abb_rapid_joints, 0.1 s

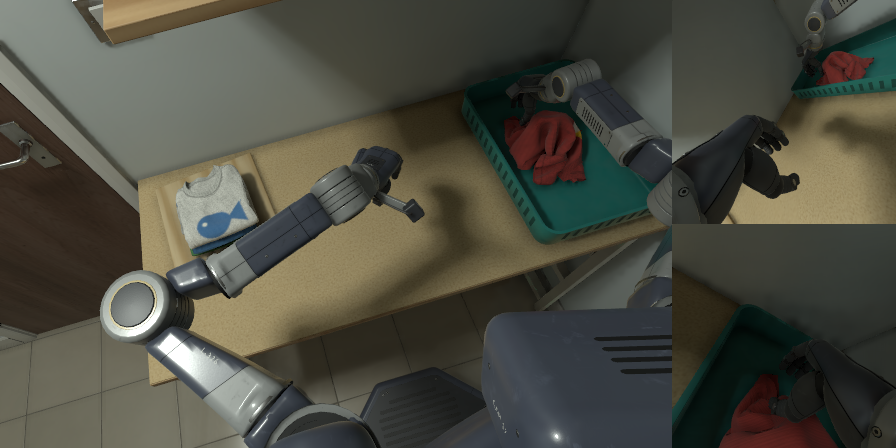R joints 42 81 -90 40 75 -47 14, 700 -425 858, 0 0 -100, 98 -21 0, 44, tips 15 17 124, 21 76 126, 4 76 126, -13 76 122, -28 79 109. L joints 33 95 -85 103 68 -54 38, 508 -5 1003, 13 -11 -98, -75 64 -17, 45, tips 15 -17 124, 21 -77 125, 4 -77 125, -12 -77 122, -27 -79 109. Torso joints 530. Base. Camera 100 146 1687, 46 -5 -88, -26 -96 -9
T_ROB_R: MoveAbsJ [42.5,80.7,-89.8,40.1,75.4,-46.8,14.0], vmax, fine, tool0;
T_ROB_R: g_MoveTo 43.8;
T_ROB_R: Set_thumb [14.6,17.2,124.3];
T_ROB_R: Set_index [21.4,76.0,125.6];
T_ROB_R: Set_middle [3.6,76.1,125.6];
T_ROB_R: Set_ring [-12.9,76.5,121.7];
T_ROB_R: Set_little [-27.7,78.8,109.0];
T_ROB_L: MoveAbsJ [33.5,94.6,-85.5,103.3,68.2,-53.5,38.2], vmax, fine, tool0;
T_ROB_L: g_MoveTo 44.8;
T_ROB_L: Set_thumb [14.7,-16.9,124.4];
T_ROB_L: Set_index [21.2,-76.6,125.2];
T_ROB_L: Set_middle [3.6,-76.8,125.5];
T_ROB_L: Set_ring [-12.4,-77.1,121.5];
T_ROB_L: Set_little [-27.4,-79.2,109.2];
Set_torso [530.5];
Set_base [0.0,0.0,0.0];

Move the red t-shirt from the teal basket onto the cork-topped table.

T_ROB_R: MoveAbsJ [42.2,80.9,-90.2,40.1,74.4,-47.0,16.4], vmax, fine, tool0;
T_ROB_R: g_MoveTo 44.1;
T_ROB_R: Set_thumb [14.7,16.9,124.3];
T_ROB_R: Set_index [21.3,76.1,125.6];
T_ROB_R: Set_ring [-12.9,76.6,121.7];
T_ROB_R: Set_little [-27.6,78.0,108.7];
T_ROB_L: g_MoveTo 44.9;
T_ROB_L: Set_thumb [14.8,-17.2,124.4];
T_ROB_L: Set_index [21.2,-76.7,125.1];
T_ROB_L: Set_middle [3.7,-76.8,125.4];
T_ROB_L: Set_ring [-12.3,-76.7,121.6];
T_ROB_L: Set_little [-27.4,-78.8,109.2];
